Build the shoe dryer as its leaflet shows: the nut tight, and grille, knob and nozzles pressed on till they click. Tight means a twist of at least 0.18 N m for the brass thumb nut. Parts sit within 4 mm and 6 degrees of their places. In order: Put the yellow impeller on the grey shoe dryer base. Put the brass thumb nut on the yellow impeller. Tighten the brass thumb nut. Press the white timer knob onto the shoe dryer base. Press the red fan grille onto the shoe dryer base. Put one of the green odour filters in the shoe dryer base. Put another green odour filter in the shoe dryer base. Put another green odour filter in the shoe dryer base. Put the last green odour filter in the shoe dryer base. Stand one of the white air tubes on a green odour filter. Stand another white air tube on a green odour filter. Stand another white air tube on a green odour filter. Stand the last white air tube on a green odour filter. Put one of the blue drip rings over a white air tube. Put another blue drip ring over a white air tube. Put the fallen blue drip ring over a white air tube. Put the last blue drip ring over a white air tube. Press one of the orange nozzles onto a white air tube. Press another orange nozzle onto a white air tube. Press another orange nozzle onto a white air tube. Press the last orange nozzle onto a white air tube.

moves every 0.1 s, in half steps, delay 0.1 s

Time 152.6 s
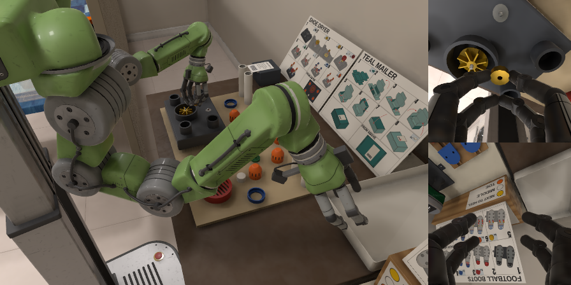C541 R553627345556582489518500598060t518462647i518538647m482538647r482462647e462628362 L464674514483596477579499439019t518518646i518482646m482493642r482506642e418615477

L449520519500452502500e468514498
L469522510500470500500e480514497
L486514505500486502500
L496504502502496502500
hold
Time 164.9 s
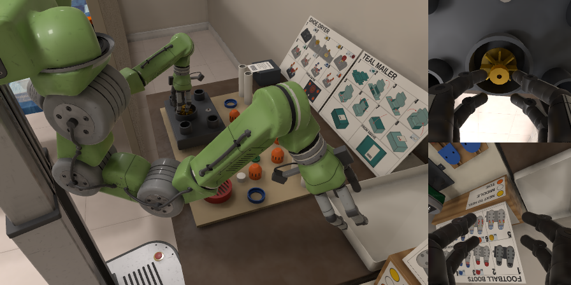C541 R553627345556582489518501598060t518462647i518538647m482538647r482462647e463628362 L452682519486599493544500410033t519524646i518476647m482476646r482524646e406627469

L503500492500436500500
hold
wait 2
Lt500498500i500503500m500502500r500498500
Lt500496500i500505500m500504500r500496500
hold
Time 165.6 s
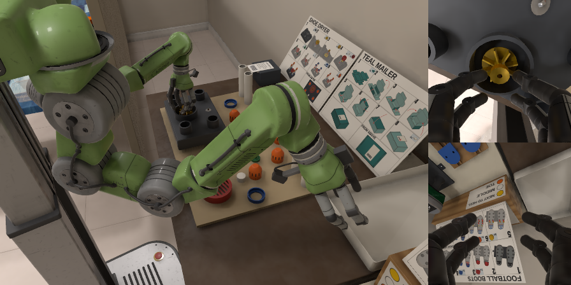C541 R553627346556582489518501598060t518462647i518538647m482538647r482462647e463628362 L453683518490599488574500433032t519524646i518476647m482476646r482524646e406626470

Lt500496500i500505500m500504500r500496500
Lt500496500i500505500m500504500r500496500
Lt500496500i500501500m500504500r500496500
Lt500499500i500502499m500500501r500500501
Lt500494497i500511496m500507497r500493497
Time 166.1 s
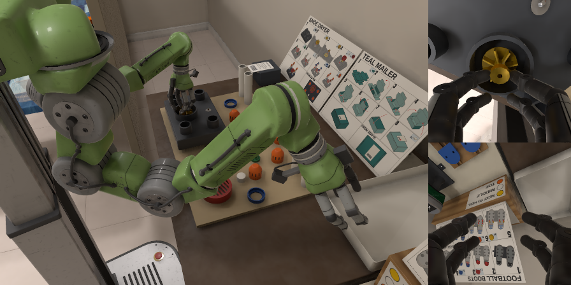C541 R553627346556582489518501598060t518462647i518538647m482538647r482462647e463628362 L453682518490599488574500433023t519519647i518480647m482482646r482517646e406626470

Lt500488495i500520492m500516493r500485493
Lt500484494i500525490m500521491r500480491
L498498500500506500500i500523490m500514494r500486494
L496498506500546500500t500484494i500524490m500509496r500490496
L493498512500590500500
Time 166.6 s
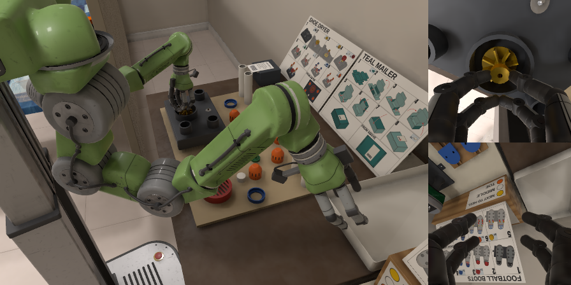C541 R553627346556582489518501598060t518462647i518538647m482538647r482462647e463628362 L452683518489599489569500428019t519518646i518483646m482494641r482506641e406626470

Re500498500 L495498514500608498500e502534496
L497498514500612498500
L501498514500612500500
L503498514500612500500
L507498511500612498500
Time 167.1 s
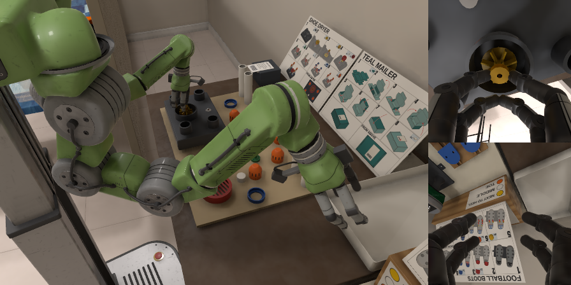C541 R553627346556582489518501598060t518462647i518538647m482538647r482462647e463628362 L451683522484599503475499403019t519517646i518482647m482494642r482505642e406634469

L509500509500612498500
L512500507500612500500
L514498505500612500500
L514498501500612500500
L514500497500612500500
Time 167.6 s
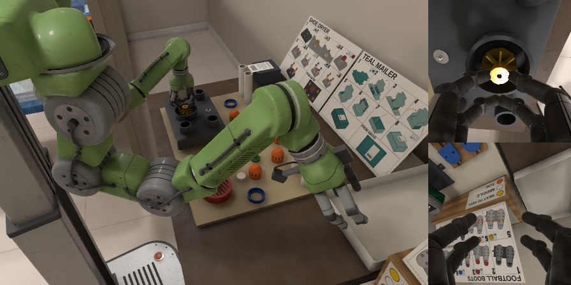C541 R553627346556582489518501598060t518462647i518538647m482538647r482462647e463628362 L454683526495599515404499473019t519517646i518482647m482494642r482505642e404643466

L514500493500612500500
L513498491498612500500
L511498489498612500500
L509500487500612498500
L505500484500612498500
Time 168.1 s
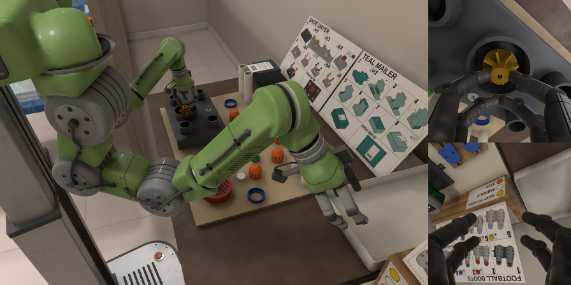C541 R553627346556582489518501598060t518462647i518538647m482538647r482462647e463628362 L459683525510599511429499571019t518518646i518483647m482494642r482505642e402647466

L503500482500612500500
L499500482500612500500
L497500484498612500500
L493500484500612500500
L489500485500612500500
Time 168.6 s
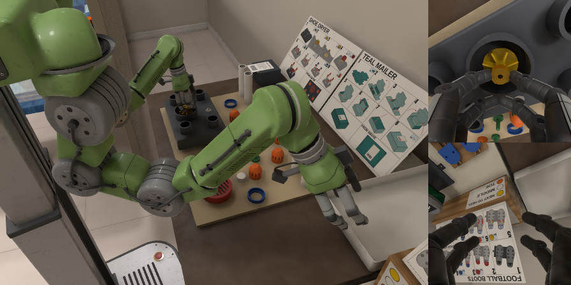C541 R553627345556582489518501598060t518462647i518538647m482538647r482462647e463628362 L460683520515599496527499596019t518518647i518483647m482494642r482505642e403649468

L487500487500612502500
L485498489500610502500
L482500493498612500500
L484500495498604500500
Re502502500 L488498497500564500500e502462500
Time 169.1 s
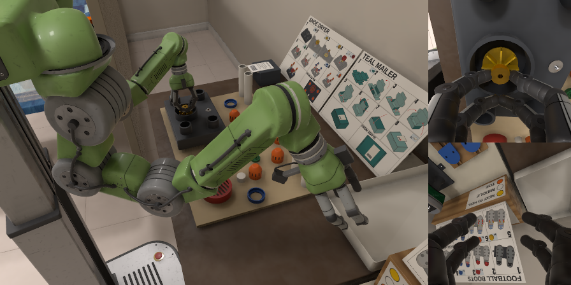C541 R553627345556582489518501598060t518462647i518538647m482538647r482462647e463628362 L457683517504599485597500524019t519518647i518483646m482494642r482505642e405644471

L494498500500522500500
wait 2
Lt500487495i500517493m500507497r500493497
Lt500496498i500506498m500502499r500498499
Lt500501500i500499500m500499500r500501500
Lt500501500i500499500m500499500r500501500
Lt500501500i500498500m500498500r500502500
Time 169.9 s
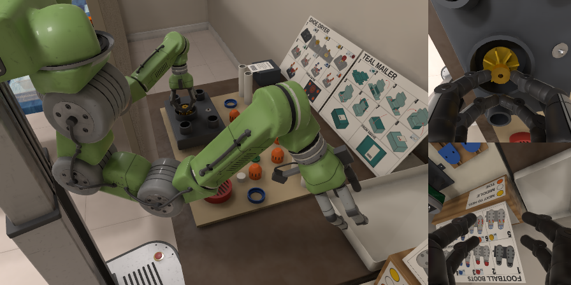C541 R553627346556582489518501598060t518462647i518538647m482538647r482462647e463628362 L456683517501599484600500505023t519520647i518482647m482493642r482507642e405639471

Lt500502500i500498500m500498500r500502500
Lt500505500i500494500m500492501r500508501
Lm500489503r500512503
Lt500502500m500488504r500512504
Lt500499500m500491503r500509503
L500500500500492500500r500506502
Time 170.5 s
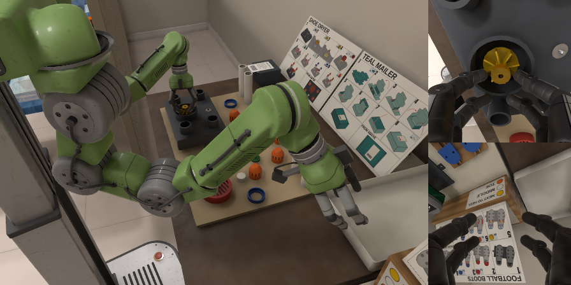C541 R553627346556582489518501598060t518462647i518538647m482538647r482462647e463628362 L456683517501599484600500505034t519526647i518476647m482480645r482520645e405639471

L506500500500452500500m500497501
L510500503500410500500
L510498507500392500500
L509498509502388500500m500499500r500501500
L507498511502388500500
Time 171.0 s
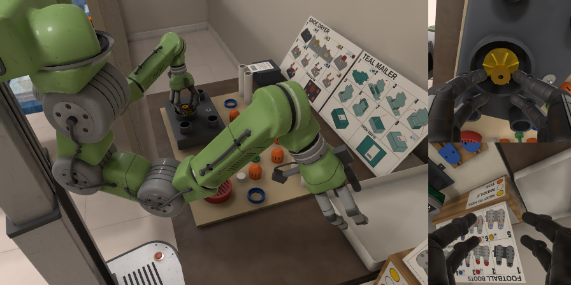C541 R553627346556582489518501598060t518462647i518538647m482538647r482462647e463628362 L458683518510599488575500567033t519524647i518475647m482476647r482524647e403639469

L507498512500388500500
L503500514500388500500
L499500514502388500500
L495500514502386498500
L493498514500386498500e495500490
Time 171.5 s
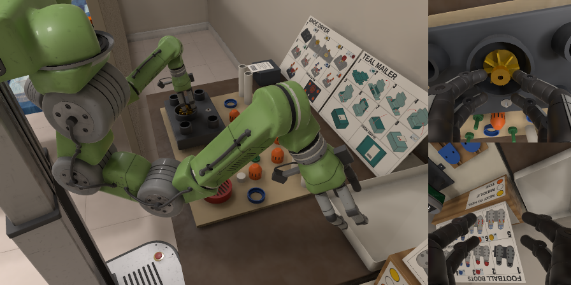C541 R553627346556582489518501598060t518462647i518538647m482538647r482462647e463628362 L460683522515599504477499597033t519524647i518475647m482476647r482525647e400638465

L489498511500388500500
L487500509500388500500
L486500507500388500500
L486500505500388500500
L484498501500386500500
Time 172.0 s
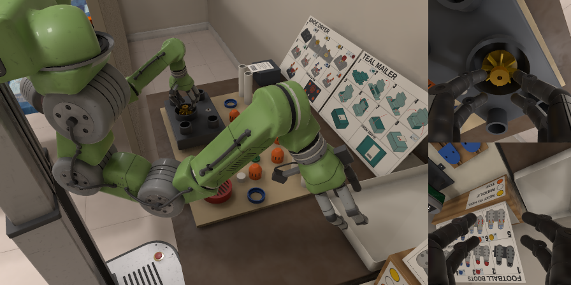C541 R553627346556582489518501598060t518462647i518538647m482538647r482462647e463628362 L457683525504599515403500526033t519524647i518475647m482476647r482525647e400635463

L484498499500386500500
L484498495500388500500e513484511
L485498491500388500500e515490513
L487500489500386500500
L491500489500388500500e515490515
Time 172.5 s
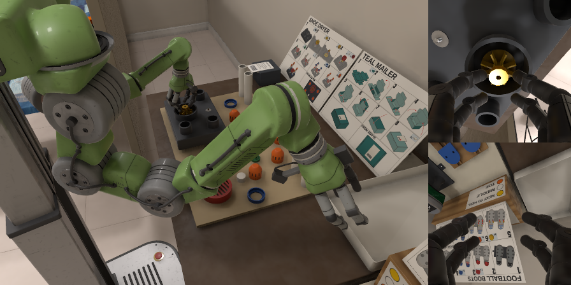C541 R553627346556582489518501598060t518462647i518538647m482538647r482462647e463628362 L453683524488599510431499427033t519524647i518475647m482476647r482525647e403630465

L491500485500388500500e513494515
L495498486500386500500
L499498484500386500500e509488513
Re500500500 L501500484500388500500e505506510
L505498488500386500500e501502508
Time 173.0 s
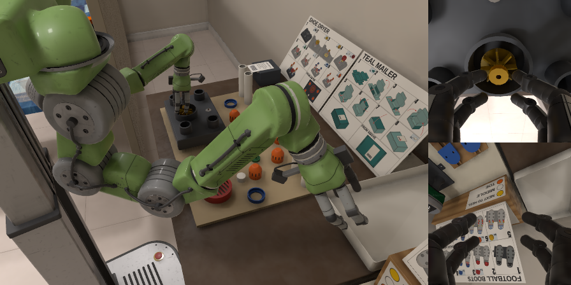C541 R553627346556582489518501598060t518462647i518538647m482538647r482462647e463628362 L452683519485599495531500405033t519524647i518475647m482476647r482525647e406627469

L507496490500394500500e500494506
L503500492500434500500
hold
hold
L500498500500500500500
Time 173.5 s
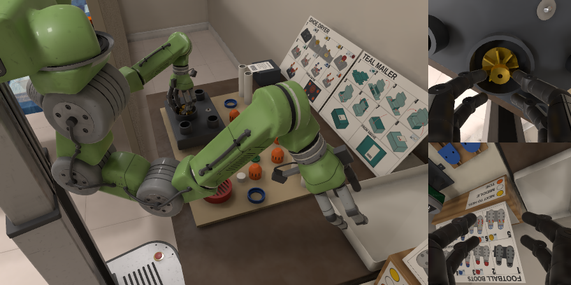C541 R553627346556582489518501598060t518462647i518538647m482538647r482462647e463628362 L453683518491599487580500441033t519524647i518475647m482476647r482525647e406626470

hold
L498500500
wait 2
Lt500494500i500506500m500505500r500495500
hold
Lt500494500i500506500m500505500r500495500
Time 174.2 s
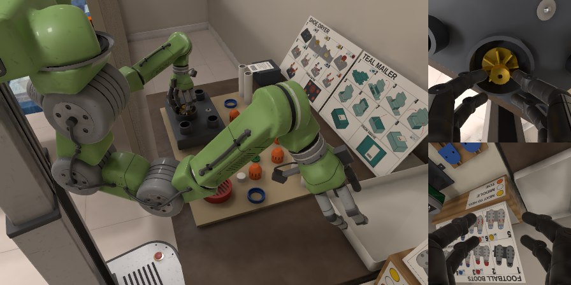C541 R553627346556582489518501598060t518462647i518538647m482538647r482462647e463628362 L453683518491599487580500441031t519523647i518476647m482476647r482524647e406626470

Lt500498500i500505500m500505500r500495500
Lt500496498i500505498m500504498r500496498
Lt500490496i500514494m500512495r500488495
Lt500484494i500521491m500519492r500481492
Lt500483493i500523490m500518492r500483492
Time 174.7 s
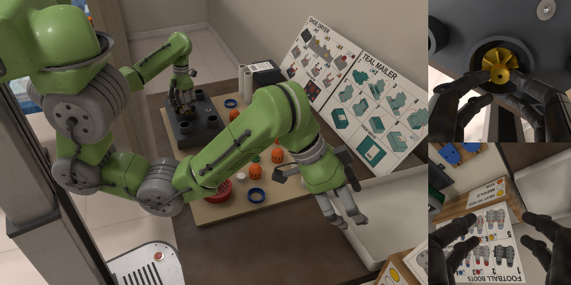C541 R553627346556582489518501598060t518462647i518538647m482538647r482462647e463628362 L453683518491599487580500441020t519518647i518482646m482486645r482514645e406626470

L496498502500526500500t500482493i500523490m500512495r500488495
L491498507500572500500
L491498511500602500500
L493498514500612500500i500524490
L495498514500614500500
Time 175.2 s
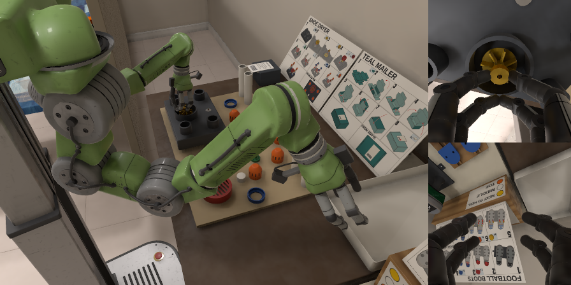C541 R553627346556582489518501598060t518462647i518538647m482538647r482462647e463628362 L452683519486599492546500411019t519517646i518482646m482494642r482506642e406629470

L499498514500614498500t500484494i500522491m500508497r500492497
L503498514500612498500t500485494i500522491m500507497r500493497
L505498512500612500500t500486495i500521492m500506498r500494498
L509498511500614500500t500488495i500518493m500504498r500496498
L512498507500614500500t500489496i500517494m500503499r500497499
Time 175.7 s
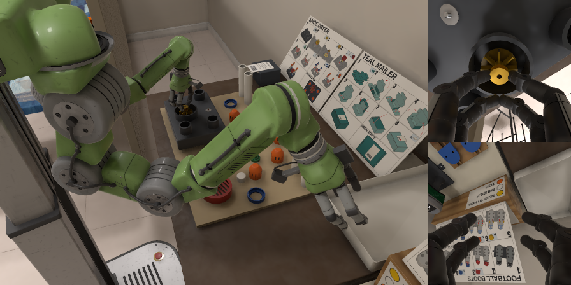C541 R553627346556582489518501598060t518462647i518538647m482538647r482462647e463628362 L452683524487599509444500417019t519517647i518482647m482494642r482506642e405638467

L514498505500614500500t500491497i500515495m500501500r500499500
L514500501500614500500i500514495m500499500r500501500
L514500497500612500500t500492497i500512496m500499500r500501500
L514500495498614500500t500493498i500510497m500497501r500503501
L513500491498614500500
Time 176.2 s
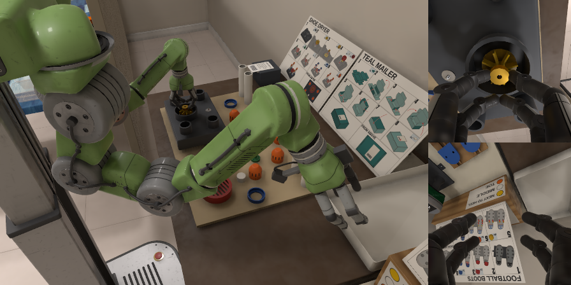C541 R553627346556582489518501598060t518462647i518538647m482538647r482462647e463628362 L456683526501599516401499510020t519517647i518482647m482493643r482508643e402645465

L511500489498614498500t500492497i500511496m500499500r500501500
L507500486498614500500
L505500484500614500500
L503500482500614500500t500491496i500513495m500502499r500498499
L499498482498614500500t500489496i500515495m500504499r500496499
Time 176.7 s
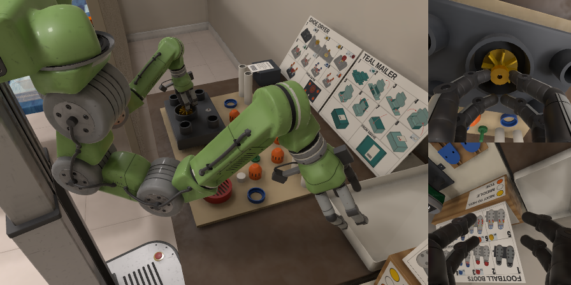C541 R553627346556582489518501598060t518462647i518538647m482538647r482462647e463628362 L460683523514599507462499593020t519518647i518482647m482491643r482509643e402648466

L495500484498612500500t500487495i500516494m500506498r500494498e511508519
Re500502500 L491500483500612500500t500484494i500519493m500508497r500492497e509496515
L489498485500614500500t500485494i500518493m500506497r500494497
L487500487498612500500t500487495i500516494m500504498r500496498
L485500491500612500500t500488495i500514494m500502499r500498499
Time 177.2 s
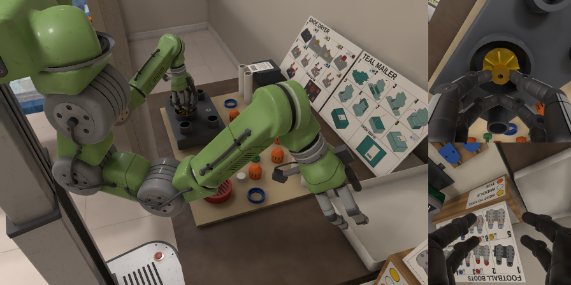C541 R553627346556582489518501598060t518462647i518538647m482538647r482462647e463628362 L459683518512599491564499576019t519518647i518483647m482494642r482506642e404647469

L482498493500612500500t500489496i500512495m500501500r500499500
L486498495500586500500m500501500r500500501
L492498499500540500500i500513495r500499499
L496498500500510500500m500502499r500498499
hold
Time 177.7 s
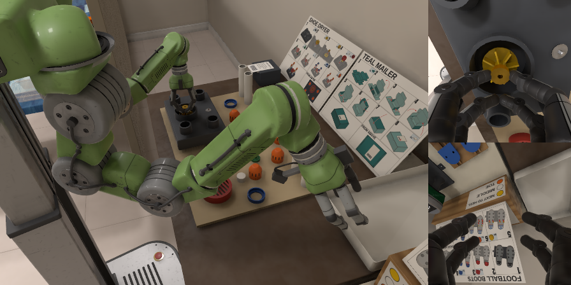C541 R553627346556582489518501598060t518462647i518538647m482538647r482462647e463628362 L456683517501599484600499505019t519518647i518483647m482493643r482507643e406641471

hold
Lt500494498i500507498m500501500r500499500
Lt500501500i500501500m500500501r500499500
Li500499500m500499500r500501500
Lt500501500i500498500m500498500r500502500
Lt500501500i500498500m500497500r500503500
Lt500502500i500497500m500497500r500503500
Lt500506500i500495500m500489502r500511502
Lt500504499m500488502r500512502
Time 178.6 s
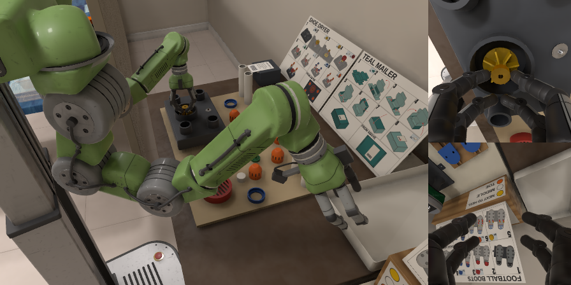C541 R553627346556582489518501598060t518462647i518538647m482538647r482462647e463628362 L456683517501599484600500505025t519521647i518480647m482490643r482510643e406641471

Lt500502499m500489502r500511502
Lm500493502r500507502
L502500500500474500500m500496501
L508500501500430500500
L512498503500400500500
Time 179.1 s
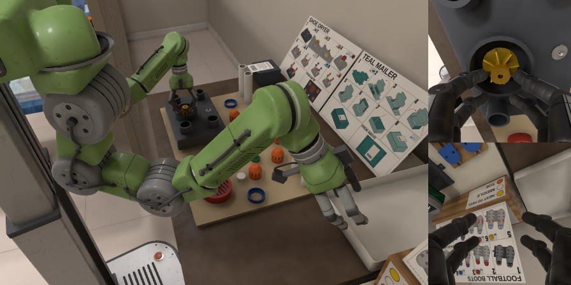C541 R553627346556582489518501598060t518462647i518538647m482538647r482462647e463628362 L456683517502599484599500513033t519525646i518476647m482477646r482523646e405641471

L512498507500390500500r500501500
L507500509500390500500
L505500512500388500500
L505498514500390500500
L503498514500390500500
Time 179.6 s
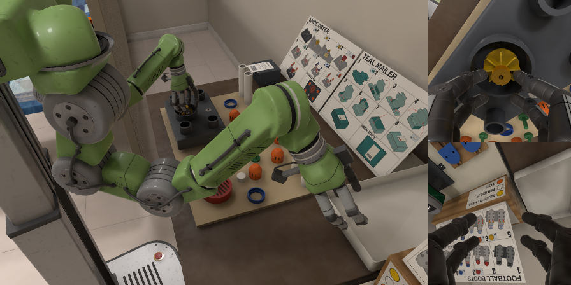C541 R553627346556582489518501598060t518462647i518538647m482538647r482462647e463628362 L460683519514599493542500591033t519525646i518476647m482476646r482524646e402642467

L499500514502390500500
L495500514502390500500
L491498511500390500500
L489498509500390500500
L487500509502388500500
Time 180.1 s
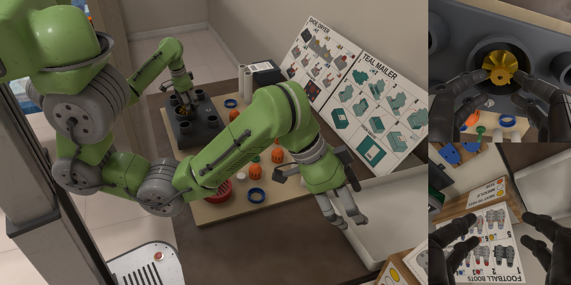C541 R553627346556582489518501598060t518462647i518538647m482538647r482462647e463628362 L459683524512599509442500581033t519525646i518476647m482476646r482525646e400640464

L486500507502388500500
L484498503500390498500
L482498501500388498500
L484498497500388500500
L484500493500388500500
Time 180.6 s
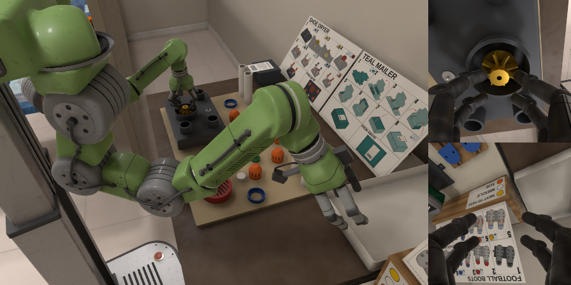C541 R553627346556582489518501598060t518462647i518538647m482538647r482462647e463628362 L455683525498599516401500489033t519525646i518476647m482476646r482525646e401635464

L487500491500388500500
L487498491500390500500e515486515
L491498489500390500500e515496515
L493498486500388500500e513492515
Re498500500 L497498484500386500500e511486513
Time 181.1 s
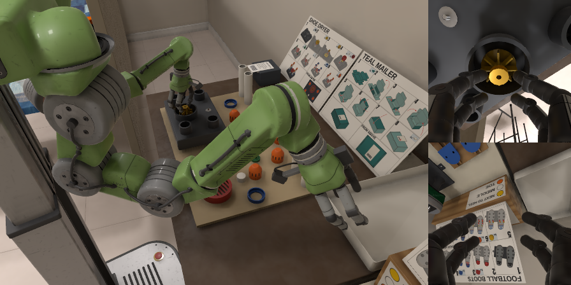C541 R553627345556582489518501598060t518462647i518538647m482538647r482462647e463628362 L452683523485599506460500408033t519525646i518476647m482476646r482525646e405629467

L497500484500388500500e507492512
Re502502500 L501500486500388500500e505494510
L505500488500388500500
L505498490500414500500e500490504
L500498494500460500500e498502502
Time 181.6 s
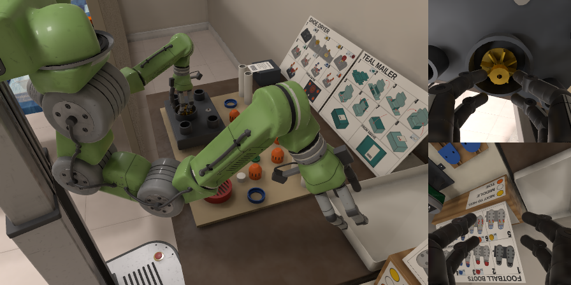C541 R553627346556582489518501598060t518462647i518538647m482538647r482462647e463628362 L452683518488599490561500421033t519525646i518476647m482476646r482525646e406626470

L498500498500490500500
hold
hold
Lt500496500i500506499m500504500r500495500
hold
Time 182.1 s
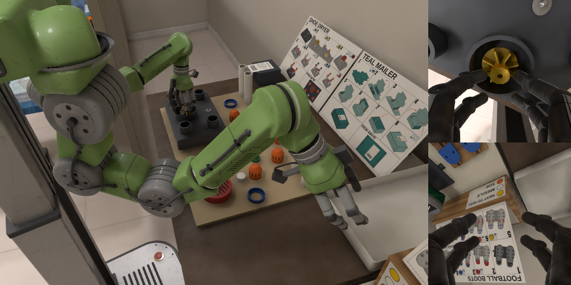C541 R553627346556582489518501598060t518462647i518538647m482538647r482462647e463628362 L453683518489599488575500433033t519525646i518476647m482476646r482524646e406626470

Lt500496500m500504500
Lt500496500i500504500m500504500r500495500
Lt500496500i500504500m500504500
Lt500496500i500499500m500504500r500496500
Lt500495498i500508497m500507497r500493497
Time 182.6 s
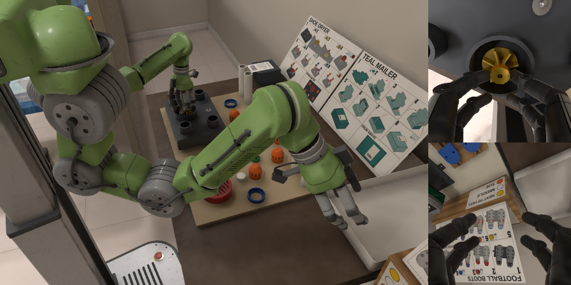C541 R553627346556582489518501598060t518462647i518538647m482538647r482462647e463628362 L453683518489599488574500433022t519519647i518481647m482482646r482517646e406626470

Lt500489495i500517493m500514494r500486494
Lt500485493i500524490m500519491r500481491
Lm500514494
L498498502500524498500t500484494i500523490m500511496
L493498508500570498500m500510496r500490496
